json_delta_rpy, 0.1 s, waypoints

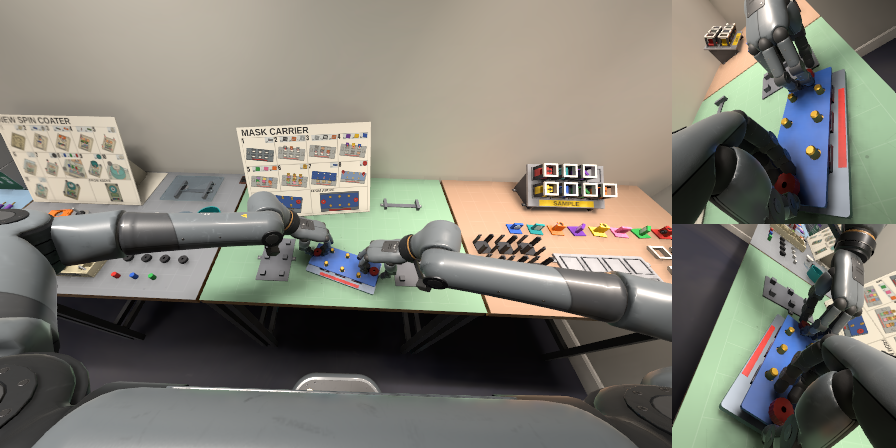R 416 -100 45, 1 2 -100, 38 93 2, 34, tips 17 22 123, 26 72 125, 6 72 124, -13 40 66. L 478 68 42, 0 -1 -100, -25 97 -1, 16, tips 14 -30 122, 25 -63 125, 6 -63 124, -14 -43 57. Base. Camera 125 2 620, 62 2 -78, 3 -100 0

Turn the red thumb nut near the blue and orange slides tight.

{"right": {"position": {"x": 3.1, "y": -1.9, "z": 0.9}, "rotation": {"roll": 0.0, "pitch": 0.0, "yaw": 19.0}, "thumb": {"thumb_x": 0.1, "thumb_y": -0.2, "thumb_z": 0.0}, "index": {"index_x": -0.3, "index_y": 0.3, "index_z": 0.0}, "middle": {"middle_x": 0.0, "middle_y": -0.1, "middle_z": 0.0}, "ring": {"ring_x": -0.2, "ring_y": 0.1, "ring_z": -0.3}}, "left": {"position": {"x": 0.8, "y": 0.3, "z": -0.1}, "rotation": {"roll": 0.1, "pitch": 0.1, "yaw": -0.1}, "grip": 0.02, "thumb": {"thumb_x": 3.6, "thumb_y": -28.1, "thumb_z": -11.1}, "index": {"index_x": -0.9, "index_y": 15.8, "index_z": -5.6}, "middle": {"middle_x": 0.0, "middle_y": 14.0, "middle_z": -6.2}, "ring": {"ring_x": 0.1, "ring_y": -0.1, "ring_z": 0.0}}}
